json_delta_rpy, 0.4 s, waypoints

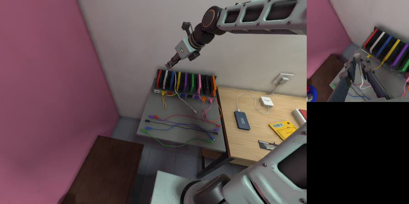R 560 203 343, 34 47 -81, 80 -59 0, 15. Base. Camera -5 154 696, 63 16 -76, 24 -97 0

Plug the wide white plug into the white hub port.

{"arm": {"position": {"x": -4.9, "y": 86.2, "z": -74.2}, "rotation": {"roll": -0.3, "pitch": 0.0, "yaw": -18.9}, "grip": 0.05}, "base": {"forward": 0.1, "left": 0.0, "turn_left": 0.0}}
